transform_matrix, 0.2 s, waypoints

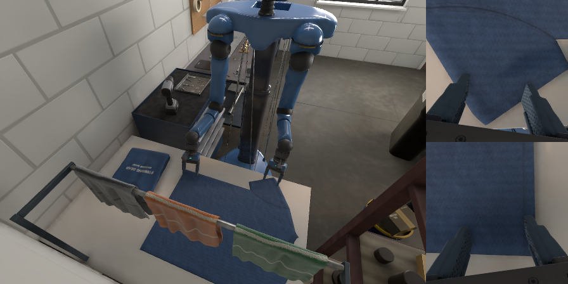R 570 -227 856, 46 8 -88, 17 -98 1, 70. L 455 236 856, 46 -8 -88, -17 -98 0, 70. Base. Camera 1180 174 1902, -63 -26 -74, -36 93 -2
right matrix: 0.869 0.173 0.464 0.570 0.156 -0.985 0.076 -0.227 0.470 0.006 -0.883 0.856; gripper: 0.070
left matrix: 0.870 -0.174 0.461 0.455 -0.153 -0.985 -0.082 0.236 0.469 0.001 -0.883 0.856; gripper: 0.070
base: 0.000 0.000 0.000

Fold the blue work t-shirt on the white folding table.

right matrix: 0.869 0.173 0.464 0.570 0.156 -0.985 0.076 -0.226 0.470 0.006 -0.883 0.848
left matrix: 0.870 -0.174 0.461 0.458 -0.153 -0.985 -0.082 0.238 0.468 0.001 -0.883 0.848
